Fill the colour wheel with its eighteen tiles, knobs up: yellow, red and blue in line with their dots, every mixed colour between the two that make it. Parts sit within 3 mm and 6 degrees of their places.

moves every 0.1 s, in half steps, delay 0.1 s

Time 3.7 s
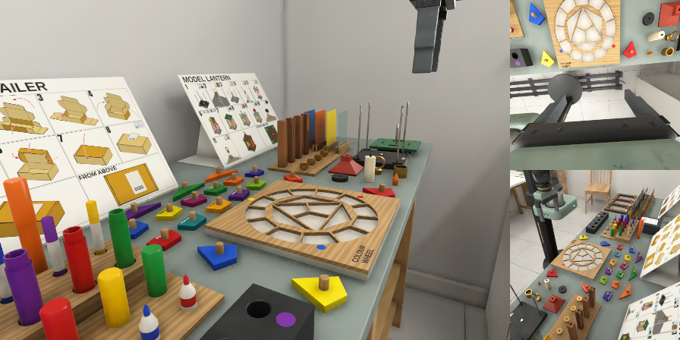C517 R558501367500600500553500585110e559408283

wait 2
R500500498
R498500496 B500498500
R498500496
R498500496 B500497500
R495500493 B500496500
R495500493 B500495500
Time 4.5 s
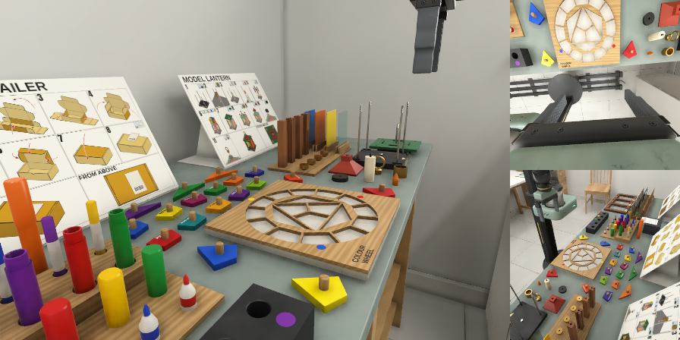C517 R558501367500600500553500585110e560408283

R495500493 B500495500
R493500489 B500495500
R493500489 B500494500
R492500487 B500493500
R492500487 B500492500
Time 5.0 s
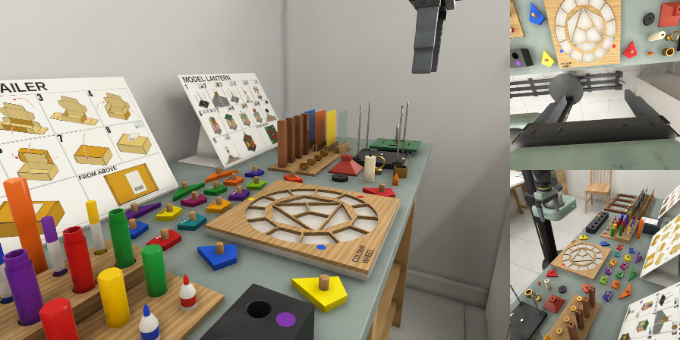C517 R558501367500600500553500585110e561407284

R490500485 B500492500
R490500485 B500491501
R490500483 B500490501
R490500483 B500490500
R488500481 B500489500
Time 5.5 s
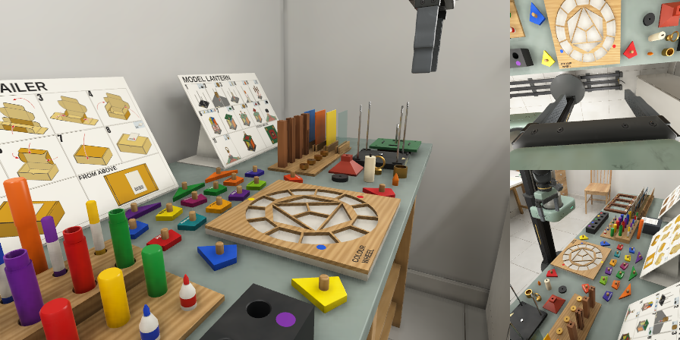C517 R558501367500600500553500585110e564406284

R488498481 B500489500
R488500481 B500488500
R485500478 B500488500
R485500478 B500487500
R487500475 B500487500
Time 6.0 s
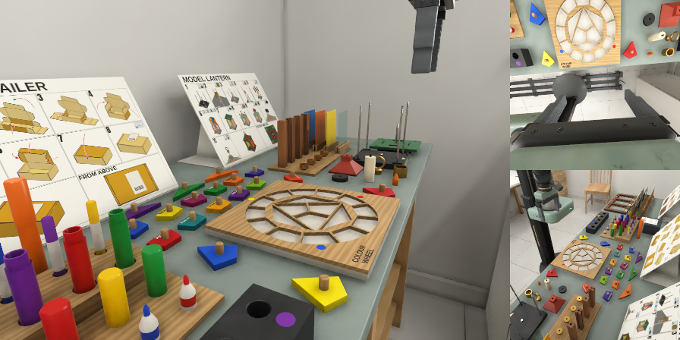C517 R557501367500600500553500585110e567404285

R487500477 B500487500
R485500476 B500486501
R483500476 B500485501
R485500474 B500485500
R485500474 B500485500
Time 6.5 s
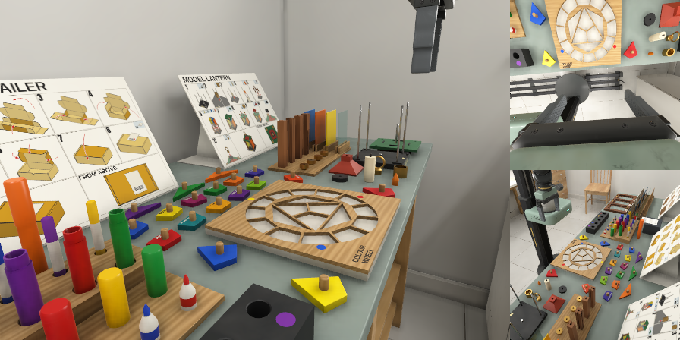C517 R557501366500600500553500585110e572403286

R482500472 B500485500
R483500474 B500484500
R482500472 B500484500
R482500472 B500484501
R482500470 B500484501
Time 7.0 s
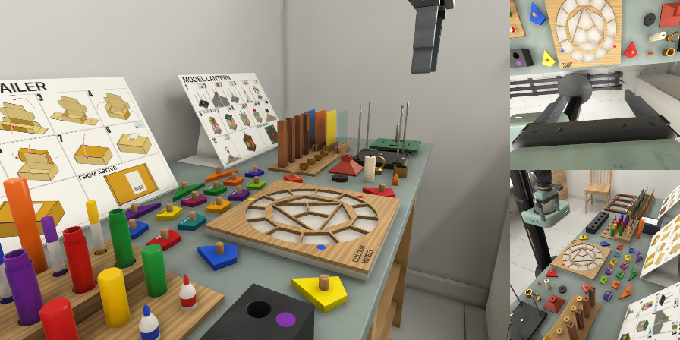C517 R557501366500600500553500585110e577402288

R482500470 B500483500
R482500472 B500483500
R480500472 B500483500
R482500470 B500483500
R482500470 B500483500
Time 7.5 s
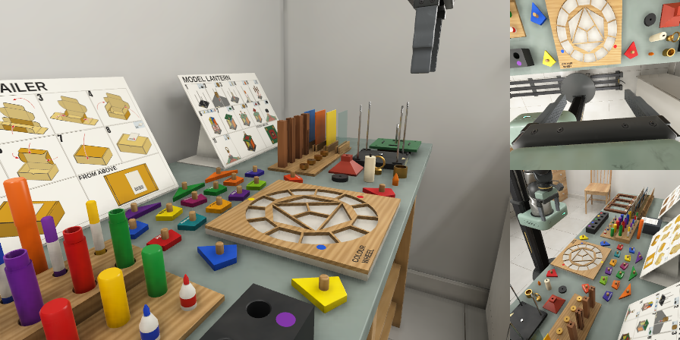C517 R557501366500600500553500585110e583401290

R482500470 B500483501
R480500470 B499483501
R480498472 B499483500
R482500470 B501483500
R480502472 B500483500
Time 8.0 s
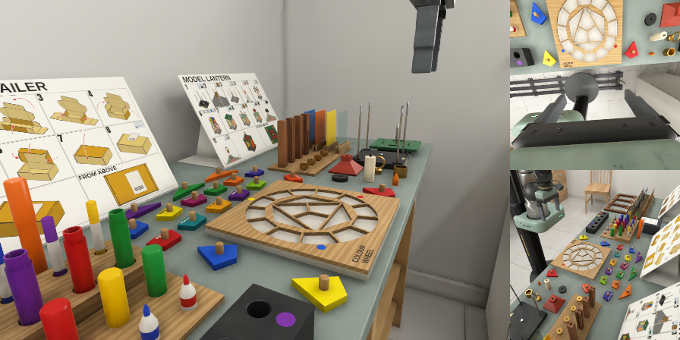C517 R557501366500600500552500585110e590401293

R482500472 B499484500
R486498470 B500484500
R480500472 B500484501
R484500472 B500484501
R482500472 B500484500
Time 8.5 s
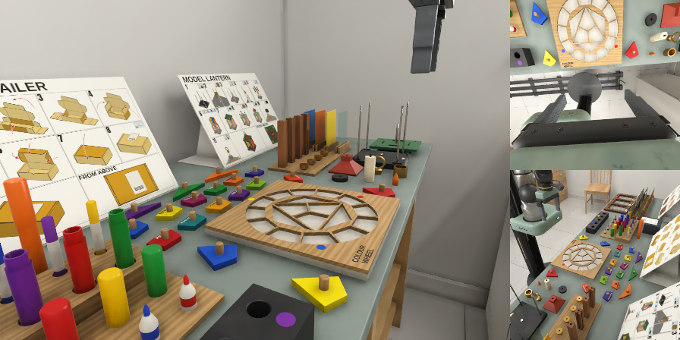C517 R557501365500600500552500585110e597401296

R483500474 B500484500
R485500474 B500484500
R483500474 B500485500
R483500476 B500486500
R485500476 B500486501
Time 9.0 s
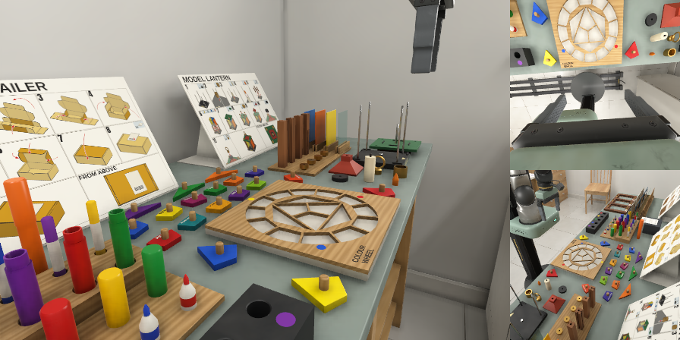C517 R556501365500600500552500585110e603401300

R485500476 B500486501
R487500475 B500487500
R487500477 B499487500
R487500477 B500487500
R487500479 B501488500
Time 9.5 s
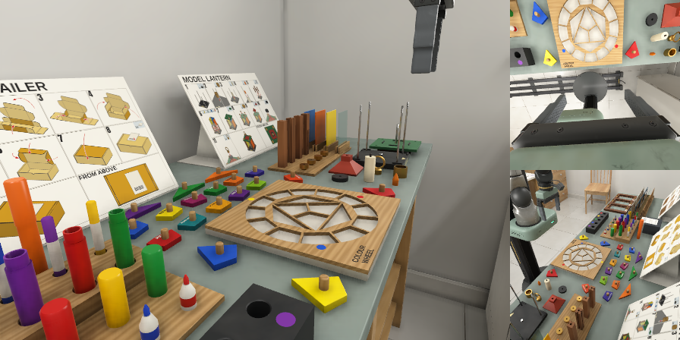C517 R556501365500600500552500585110e609401304

R486500482 B499489500
R489498479 B499489500
R490500481 B501490500
R488502485 B500490500
R490500485 B499491500
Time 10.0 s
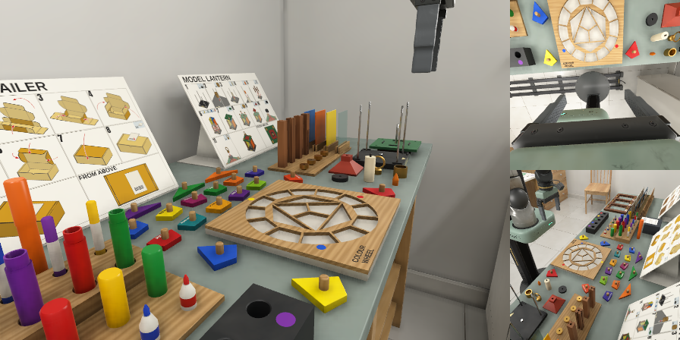C517 R556501365500600500552500585110e613401307

R492500485 B500492501
R490500487 B500492501
R494500487 B500493500
R495500489 B500493500
R493500489 B500494500
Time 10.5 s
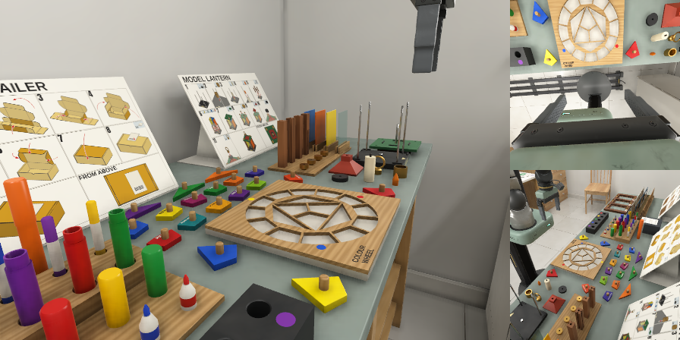C517 R557501365500600500552500585110e616401310

R495500491 B500495500
R495500493 B500496500
R495500495 B500496500
R497500494 B500497500
R497500494 B500497500
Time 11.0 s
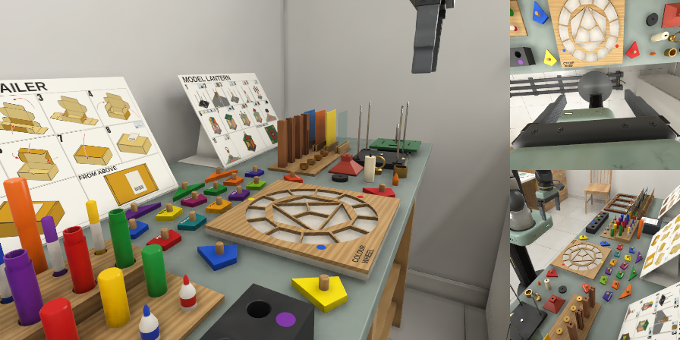C517 R556501365500600500552500585110e618401312

hold
hold
hold
hold
R500500500
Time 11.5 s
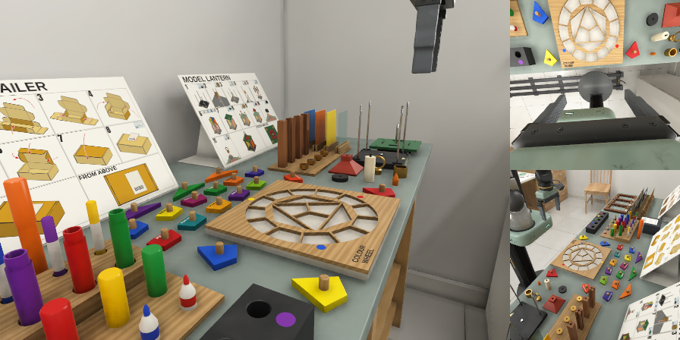C517 R556501364500600500552500585110e618401313

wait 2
R489512489500500500460
R473528479500498500460
R458544467500496500460
R448554458500496500460
R441560451500496500465
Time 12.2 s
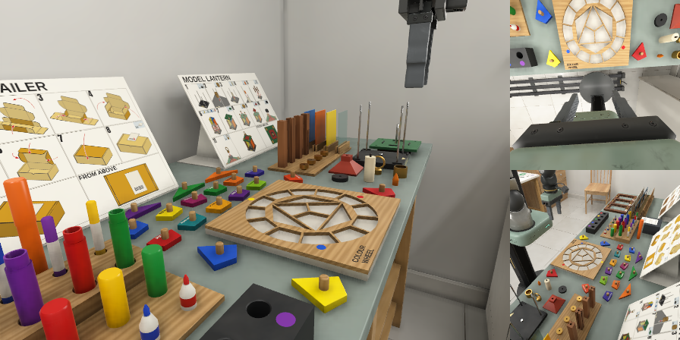C517 R551507360500600500551500586063e615401317

R437564449500494502500
R435566448500494502500
R437564447500496500500
R437564449500496500500
R437566449498494502500
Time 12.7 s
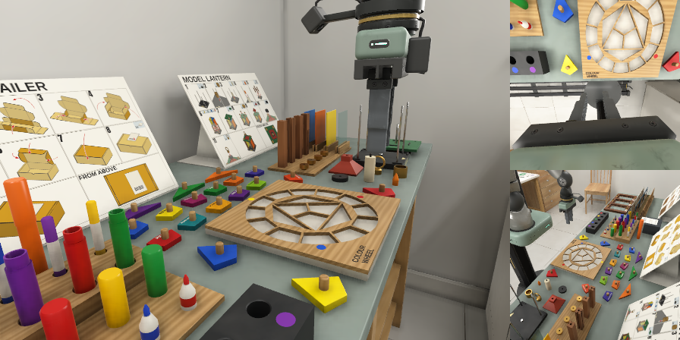C517 R534525346501600500547499588028e596403333

R440572453498494502500
R446578458
R460578467500498502500
R473576479500498502500
R487560490
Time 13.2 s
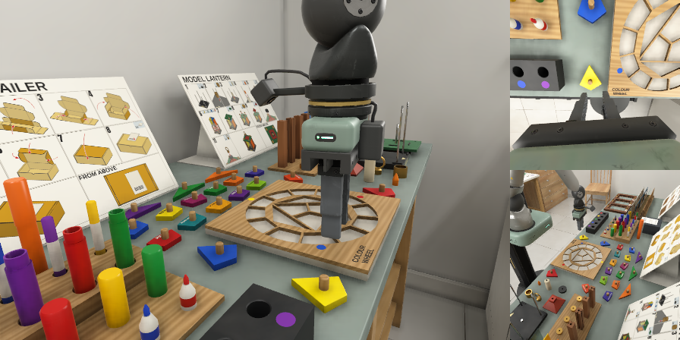C517 R519546333500600500543500590028e570413341

R494542497
R498520500
R500508500
hold
hold
